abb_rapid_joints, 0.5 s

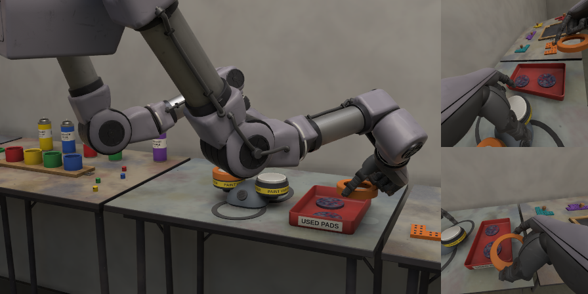R joints 29 -7 70 34 -71 -2, 604 -58 117, -22 59 -78, 96 26 -7, 52, tips 16 3 125, 25 95 126, 5 45 63, -12 43 56, -28 40 51. L joints 13 -2 98 14 -76 -5, 543 202 122, -4 -20 -98, -99 16 0, 64, tips 15 6 124, 25 -100 126, 5 -44 70, -12 -41 62, -27 -38 57. Torso joints 531. Base. Camera -214 -929 499, 47 85 -24, 87 -49 -1
T_ROB_R: MoveAbsJ [28.7,-7.0,70.3,34.1,-71.3,-1.8], vmax, fine, tool0;
T_ROB_R: g_MoveTo 51.9;
T_ROB_R: Set_thumb [16.4,3.0,125.1];
T_ROB_R: Set_index [24.9,95.1,126.0];
T_ROB_R: Set_middle [5.0,44.8,62.5];
T_ROB_R: Set_ring [-11.8,43.1,55.9];
T_ROB_R: Set_little [-27.8,40.3,51.1];
T_ROB_L: MoveAbsJ [12.5,-2.0,98.3,13.5,-75.6,-4.9], vmax, fine, tool0;
T_ROB_L: g_MoveTo 63.7;
T_ROB_L: Set_thumb [14.8,6.5,124.1];
T_ROB_L: Set_index [25.4,-100.0,125.6];
T_ROB_L: Set_middle [5.0,-44.4,70.2];
T_ROB_L: Set_ring [-11.5,-41.2,61.6];
T_ROB_L: Set_little [-27.2,-38.1,56.7];
Set_torso [530.8];
Set_base [0.0,0.0,0.0];

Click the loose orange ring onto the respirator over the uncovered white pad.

T_ROB_R: MoveAbsJ [28.8,-7.0,70.1,34.2,-71.2,-1.8], vmax, fine, tool0;
T_ROB_R: g_MoveTo 36.6;
T_ROB_R: Set_thumb [22.1,47.5,117.0];
T_ROB_R: Set_index [19.9,40.1,116.0];
T_ROB_R: Set_middle [5.0,44.9,62.5];
T_ROB_R: Set_ring [-11.6,42.3,55.5];
T_ROB_R: Set_little [-27.4,39.6,50.8];
T_ROB_L: MoveAbsJ [2.5,-0.8,112.0,26.0,-76.9,12.0], vmax, fine, tool0;
T_ROB_L: g_MoveTo 67.7;
T_ROB_L: Set_thumb [15.2,10.4,124.2];
T_ROB_L: Set_index [25.7,-102.7,125.6];
T_ROB_L: Set_middle [5.0,-43.4,74.2];
T_ROB_L: Set_ring [-11.3,-40.2,66.3];
T_ROB_L: Set_little [-27.3,-37.3,58.9];
